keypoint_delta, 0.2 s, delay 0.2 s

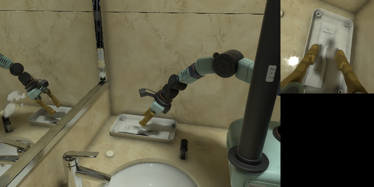R 13 516 844, -52 82 26, 29 -12 95, 42. Camera 594, -1 43 90, 100 2 0

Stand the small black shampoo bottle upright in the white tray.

R486466469510505533558507526
